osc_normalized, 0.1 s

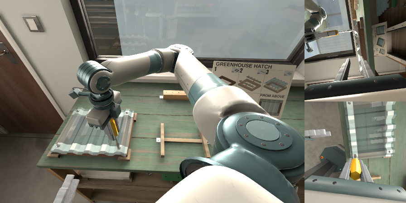R 433 -171 172, 0 0 -100, 47 -88 0, 28. L 440 29 68, 67 -74 1, 0 -1 -100, 40. Base. Head -45 44. Camera 112 -58 641, 51 -51 -70, -71 -71 0

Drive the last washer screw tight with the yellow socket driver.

[0.000, 0.000, -0.019, -0.001, -0.001, 0.015, 1.00, 0.000, 0.000, 0.000, 0.000, 0.000, 0.000, 0.37, 0.000, 0.000, 0.000, 0.000, 0.000]
